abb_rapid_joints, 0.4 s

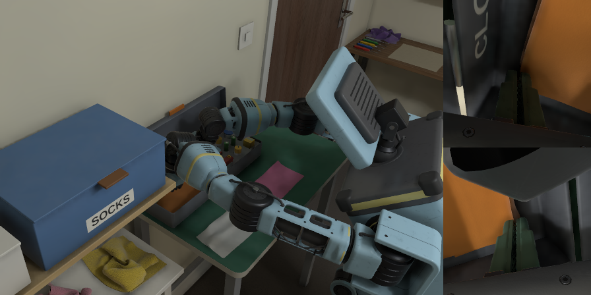R joints 133 -3 -94 42 89 -80 -33, 714 -4 27, 25 4 -97, 95 -21 24, 2. L joints 133 8 -97 41 76 -85 -67, 759 178 26, 29 26 -92, -94 23 -24, 3. Torso joints 244. Base. Camera 201 1046 966, 30 -75 -59, -91 -41 6
T_ROB_R: MoveAbsJ [133.0,-2.7,-93.8,41.7,88.7,-79.6,-33.4], vmax, fine, tool0;
T_ROB_R: g_MoveTo 2.1;
T_ROB_L: MoveAbsJ [132.5,7.6,-96.6,41.0,75.6,-84.5,-67.4], vmax, fine, tool0;
T_ROB_L: g_MoveTo 2.8;
Set_torso [243.8];
Set_base [0.0,0.0,0.0];

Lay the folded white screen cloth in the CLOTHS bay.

T_ROB_R: MoveAbsJ [132.9,-4.0,-93.4,38.6,89.0,-80.1,-35.3], vmax, fine, tool0;
T_ROB_R: g_MoveTo 12.1;
T_ROB_L: MoveAbsJ [132.5,6.5,-96.4,38.6,75.7,-84.5,-68.7], vmax, fine, tool0;
T_ROB_L: g_MoveTo 12.5;
Set_base [0.0,-0.1,0.0];
